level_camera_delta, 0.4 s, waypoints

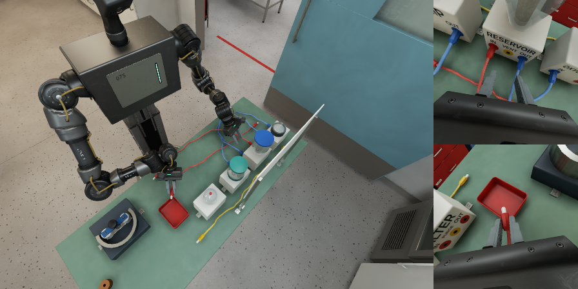R -169 988 299, 4 78 -62, -100 1 -4, 16. L 181 988 609, 48 81 -33, -56 0 -83, 40. Base. Camera 1077, 5 87 50, 100 -6 0

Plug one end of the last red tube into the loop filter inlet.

R360426427496485501484 L500500500 B500500500
